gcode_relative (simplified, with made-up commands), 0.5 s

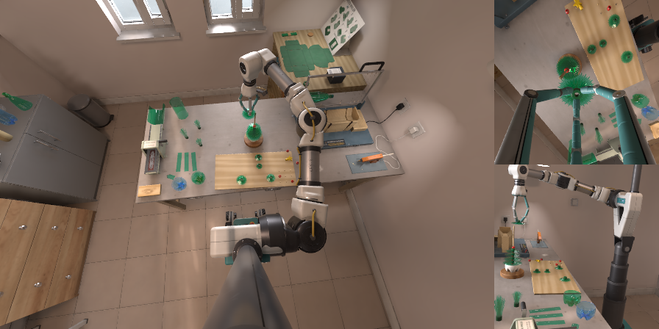R 688 -61 369, 0 0 -100, -53 85 1, 17, tips 0 -14 199, 13 8 199, -13 7 199. Base. Camera 45 -8 1153, 37 -2 -93, -7 -100 0

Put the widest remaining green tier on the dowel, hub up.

G91 G1 X14.5 Y-24.9 Z-22.8 A0.0 B0.0 C0.0 S2.4
